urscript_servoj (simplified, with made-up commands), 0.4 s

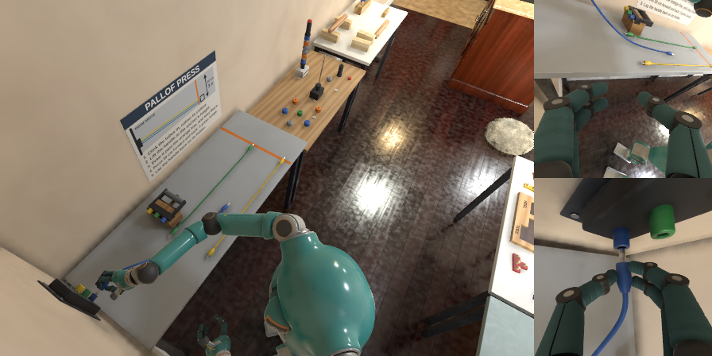R joints 66 42 -41 78 21 -68 78, 735 -260 200, 81 -18 -56, 42 -48 77, 13, tips 0 -15 144, 12 15 146, -12 17 146. L joints 31 20 -20 125 -118 79 -91, 375 -36 163, 18 -84 -52, -88 -37 30, 40, tips 0 29 145, 12 -28 146, -12 -28 146. Torso joints 479. Base. Camera 281 214 1405, -19 -55 -81, -96 26 4
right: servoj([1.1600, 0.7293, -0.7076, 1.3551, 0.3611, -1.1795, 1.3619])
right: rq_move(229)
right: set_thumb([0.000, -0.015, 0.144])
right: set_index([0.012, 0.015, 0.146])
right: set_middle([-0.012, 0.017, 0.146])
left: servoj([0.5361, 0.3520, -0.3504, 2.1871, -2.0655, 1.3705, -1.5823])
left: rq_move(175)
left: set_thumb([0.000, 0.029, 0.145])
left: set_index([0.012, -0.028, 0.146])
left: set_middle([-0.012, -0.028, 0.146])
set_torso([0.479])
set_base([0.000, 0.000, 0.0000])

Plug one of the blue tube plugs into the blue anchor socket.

right: servoj([1.1797, 0.7018, -0.7134, 1.3144, 0.3529, -1.1703, 1.3576])
right: rq_move(255)
right: set_thumb([0.000, 0.006, 0.134])
right: set_index([0.012, -0.002, 0.139])
right: set_middle([-0.012, -0.004, 0.137])
left: set_thumb([0.000, 0.029, 0.146])
set_base([0.000, 0.000, -0.0001])
